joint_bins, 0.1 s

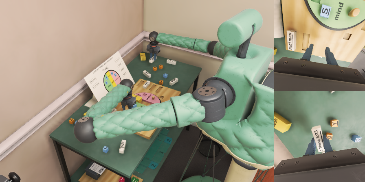R joints 54 48 -52 73 64 -91 102, 891 -518 93, 0 -1 -100, -100 -8 0, 24. L joints 75 45 -97 118 -109 79 -6, 637 138 94, 0 0 -100, -99 -16 0, 40. Torso joints 774. Base. Camera -178 1064 1236, 49 -61 -62, -79 -62 0

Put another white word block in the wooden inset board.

126 126 127 137 128 126 135 0 129 138 125 131 128 126 124 94 128 128 128 128
